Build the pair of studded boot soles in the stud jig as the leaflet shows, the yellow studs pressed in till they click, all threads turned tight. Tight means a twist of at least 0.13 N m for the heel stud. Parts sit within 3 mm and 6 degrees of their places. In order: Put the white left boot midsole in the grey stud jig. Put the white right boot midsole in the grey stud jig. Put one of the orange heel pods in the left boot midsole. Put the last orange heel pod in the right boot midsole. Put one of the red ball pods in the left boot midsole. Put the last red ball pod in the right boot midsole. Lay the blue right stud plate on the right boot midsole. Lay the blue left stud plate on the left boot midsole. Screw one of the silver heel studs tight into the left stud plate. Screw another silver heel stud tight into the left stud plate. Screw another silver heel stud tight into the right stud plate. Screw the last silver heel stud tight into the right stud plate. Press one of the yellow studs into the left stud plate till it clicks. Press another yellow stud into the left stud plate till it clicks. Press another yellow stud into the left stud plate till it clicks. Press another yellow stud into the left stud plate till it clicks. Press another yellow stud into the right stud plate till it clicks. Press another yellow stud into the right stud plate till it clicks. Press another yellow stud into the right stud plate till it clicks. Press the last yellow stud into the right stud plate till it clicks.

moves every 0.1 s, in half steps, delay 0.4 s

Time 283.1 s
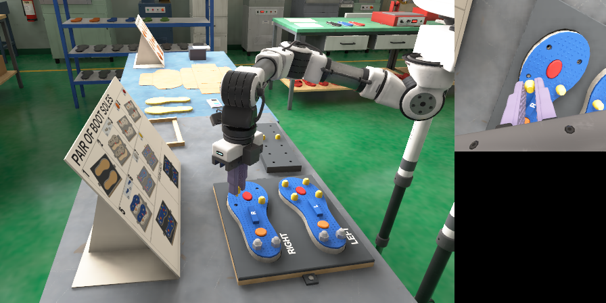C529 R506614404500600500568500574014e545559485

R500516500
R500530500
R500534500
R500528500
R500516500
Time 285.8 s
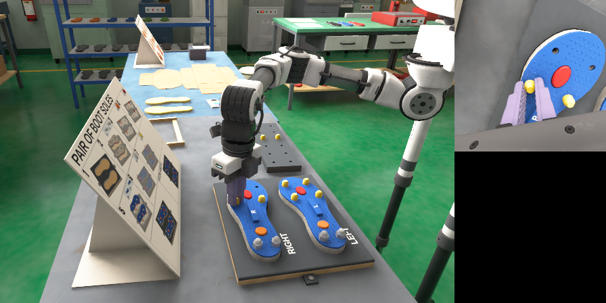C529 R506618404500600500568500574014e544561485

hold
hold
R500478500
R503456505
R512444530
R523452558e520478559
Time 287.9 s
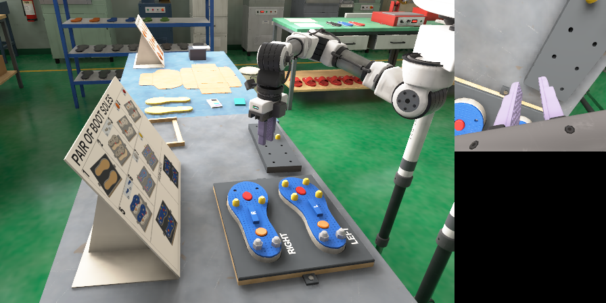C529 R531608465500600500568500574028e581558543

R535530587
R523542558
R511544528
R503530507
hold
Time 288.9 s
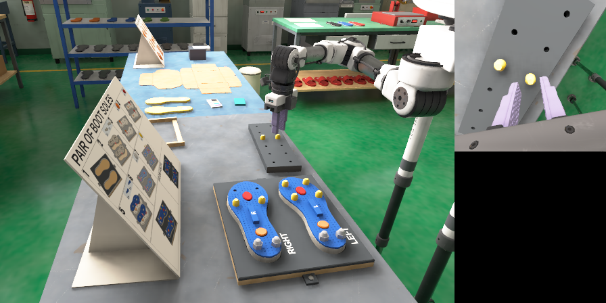C529 R543617497500600500568500574028e610567557

R500528500
R500524500
R500516500
hold
hold
R500498500500500500472
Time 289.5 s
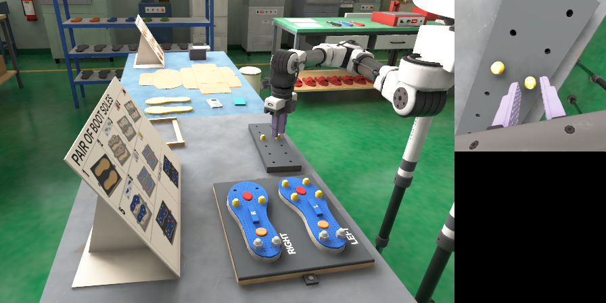C529 R543622497500600500568500574028e609570557

hold
R500500500
hold
hold
hold
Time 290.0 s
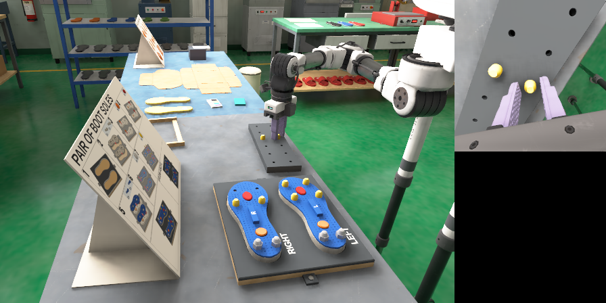C529 R543623497500600500568500574028e609570557

hold
hold
R500474500
R498448496
R493422481
R488418457
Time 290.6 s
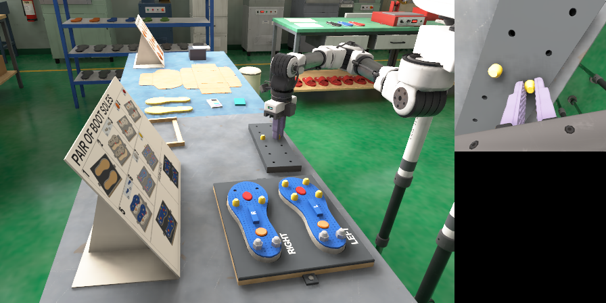C529 R543623497500600500568500574014e609570557

R477440424
R469472399
R463494387e396480450
R463500382e394486440
R463500382
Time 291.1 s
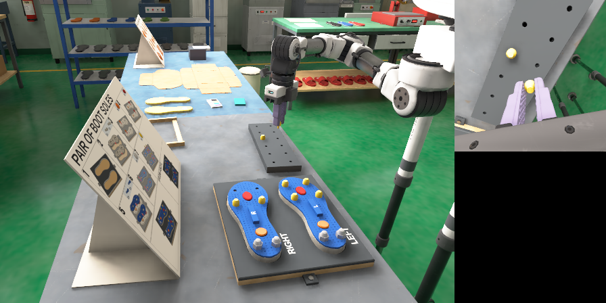C529 R540606486500600500568500574014e602560554

R463500382
R464500384
R464500384
R464500384
R464502384e428500406
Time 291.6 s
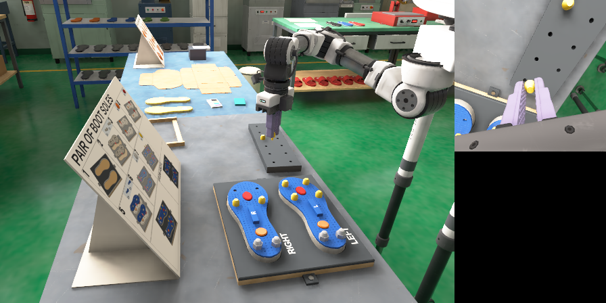C529 R532606460501600501568499573014e575555537

R466510388
R469520398
R477534429499500503500
R486542462
R495532489
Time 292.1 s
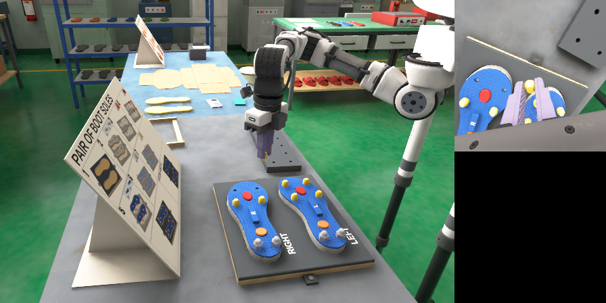C529 R522607427501600501568499574014e556553513

hold
hold
hold
R499514503
R499528503
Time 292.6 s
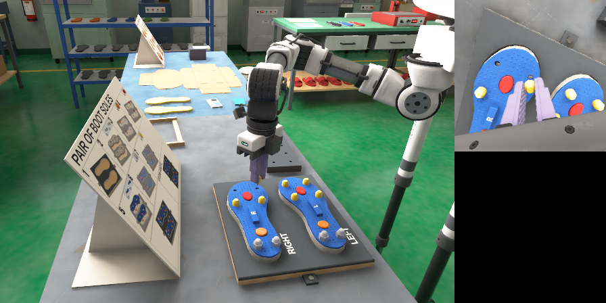C529 R520614420500600500568500574014e551556504

R499534503
R500528500
hold
R502508499
hold
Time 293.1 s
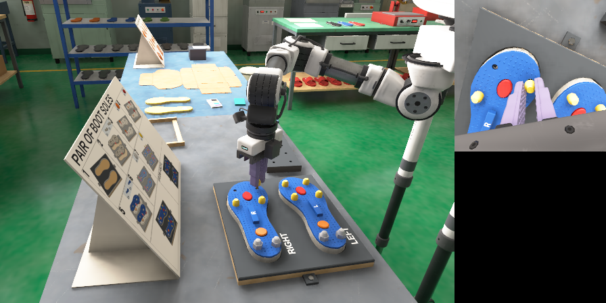C529 R520618420500600500568500573014e551558505

hold
R500510500
R500512500
R500516500
R502518499
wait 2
R502514499
R502506499
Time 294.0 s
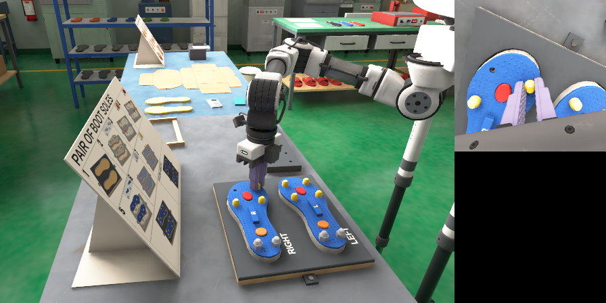C529 R520619420499600500568501573014e550559505

R502500499
R503494501
R502492499
hold
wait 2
R500504500
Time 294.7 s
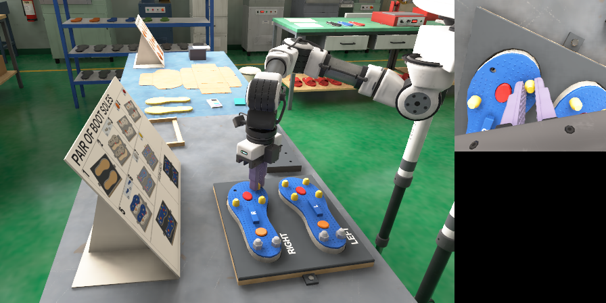C529 R520619420500600500568500573014e551558505

R501508502499500498511
hold
hold
R500502500
R500502500
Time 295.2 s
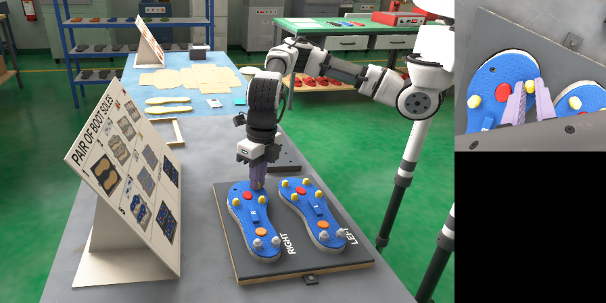C529 R520619420500600500568500573014e551558505

hold
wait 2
R500478500
R502456504
R505444529
R509448560e530484552
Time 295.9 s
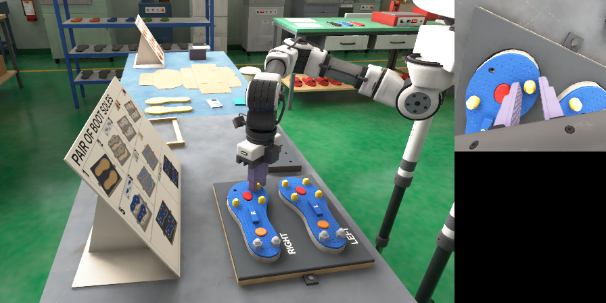C529 R520620420500600500568500573025e551559505

R512468590
R514488604
R515500610
R516500612500500500503
R518500611
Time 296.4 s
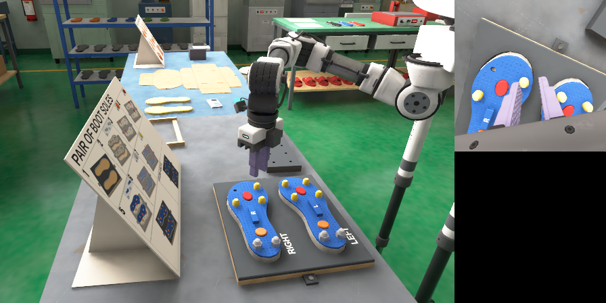C529 R521609428500600500568500573025e556554514

R518500611
R516502612e576516570
R516502612e577518563
R516500612e579518558
R518502611
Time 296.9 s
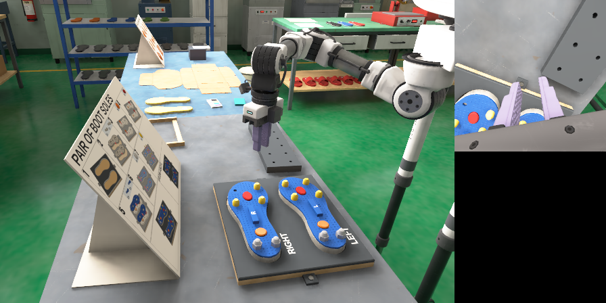C529 R525608456500600499568501573025e573555536

R517516605
R514530593
R509540560
R503544530
R502530508
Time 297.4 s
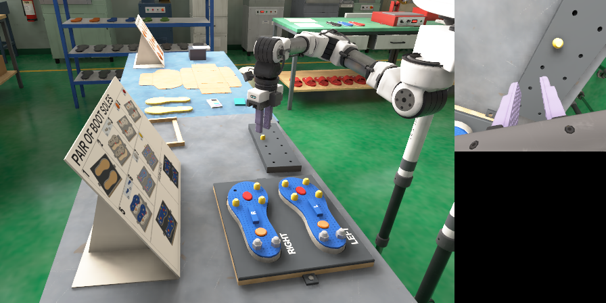C529 R530610487500600499568501573028e594560550

R501512502
hold
hold
R500512500
R500524500
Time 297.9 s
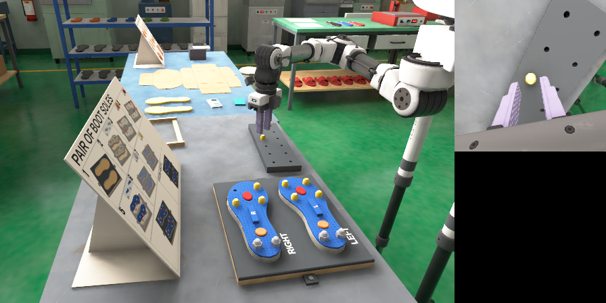C529 R531617496500600500568500573028e600565554

R500530500
R500526500
R500516500
R500506500
hold
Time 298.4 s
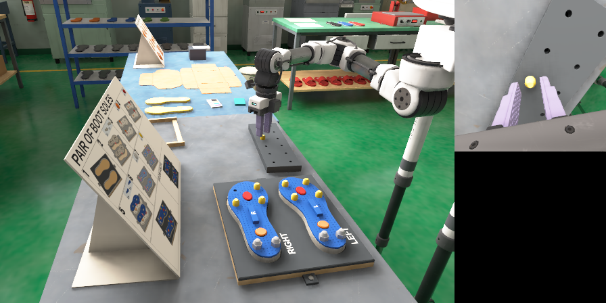C529 R531621496500600500568500573028e599566554

R500500500500500500472
hold
hold
hold
hold
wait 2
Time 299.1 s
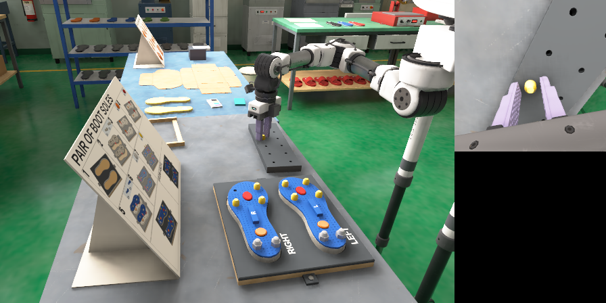C529 R531623496500600500568500573024e599567554

hold
R500474500
R498446496
R492420479
R487416455e462458476
R477440424e433468461
R468474400
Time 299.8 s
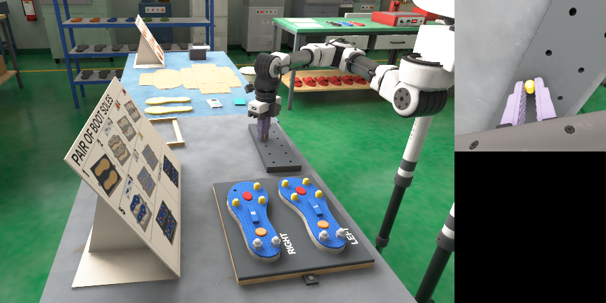C529 R531620496500600500568500573014e599565554

R463496385
R461500381
R463500382
R463500382
R463500382
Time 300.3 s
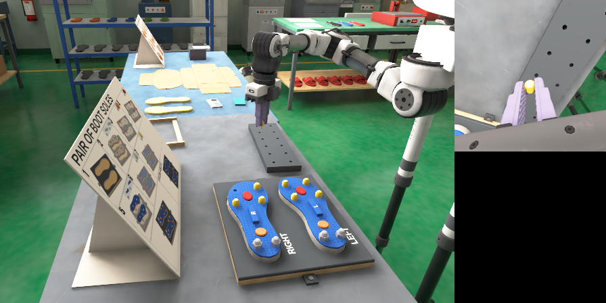C529 R525606479500600500568500573014e583557543

R462500383e423500408
R462500383
R463502385
R466508388
R468518396
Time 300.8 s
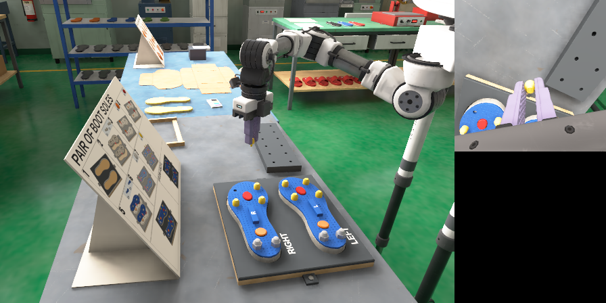C529 R515606446500600500568500573014e562554522

R476534427
R486544462
R495532489
hold
R500502500
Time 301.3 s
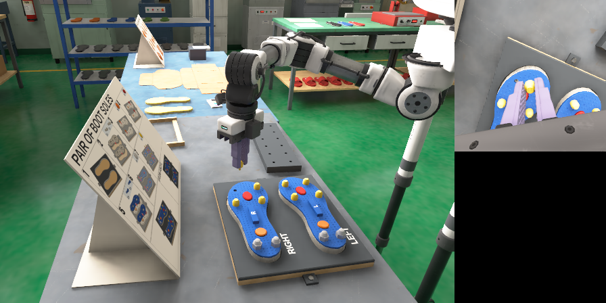C529 R507608421500600500568499573014e549555499

hold
hold
hold
R500514500
R500528500
